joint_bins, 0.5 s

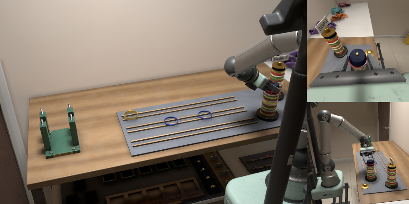R joints -6 -1 9 133 -58 74 -49, 368 -100 152, 7 -82 -56, -100 -8 0, 58. Torso joints 441. Camera -667 688 856, 81 -23 -53, -29 -96 -2

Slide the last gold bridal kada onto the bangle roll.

128 130 128 129 127 127 131 166 128
